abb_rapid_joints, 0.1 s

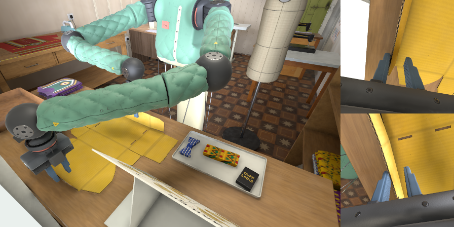R joints 78 11 -91 103 77 -89 -6, 620 197 922, -1 0 -100, 99 15 -1, 26. L joints 80 32 -87 65 83 -85 -48, 989 253 917, -1 0 -100, -99 -15 0, 28. Torso joints 720. Base. Camera 1024 727 1390, -62 -52 -59, -65 76 0
T_ROB_R: MoveAbsJ [77.6,10.7,-91.3,103.2,77.0,-89.2,-6.1], vmax, fine, tool0;
T_ROB_R: g_MoveTo 26.5;
T_ROB_L: MoveAbsJ [80.0,31.6,-86.6,65.3,82.6,-84.6,-47.5], vmax, fine, tool0;
T_ROB_L: g_MoveTo 27.8;
Set_torso [719.5];
Set_base [0.0,0.0,0.0];

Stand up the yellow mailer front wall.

T_ROB_R: MoveAbsJ [78.0,10.9,-90.9,104.6,77.4,-89.8,-5.1], vmax, fine, tool0;
T_ROB_L: MoveAbsJ [80.0,29.6,-86.2,60.9,82.5,-84.6,-50.0], vmax, fine, tool0;
Set_base [-0.1,0.0,0.0];
